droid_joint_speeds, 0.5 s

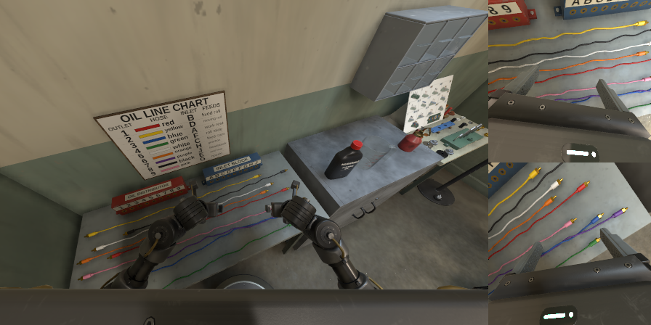R joints 1 12 -27 127 -22 -97 52, 421 -151 133, 47 0 -88, 0 -100 0, 110. L joints 2 14 -31 127 -19 -97 52, 422 149 133, 48 0 -88, 1 -100 0, 110. Torso joints 930. Base. Head 0 50. Camera 131 0 771, 63 0 -77, 0 -100 0

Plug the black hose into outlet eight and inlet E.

[0.01, -0.01, 0.00, -0.02, 0.00, 0.00, 0.00, 0.00, 0.00, 0.00, 0.01, -0.01, 0.01, 0.01, -0.02, 0.00, 0.000, -0.001, 0.000, 0.323, 0.00, 0.00]
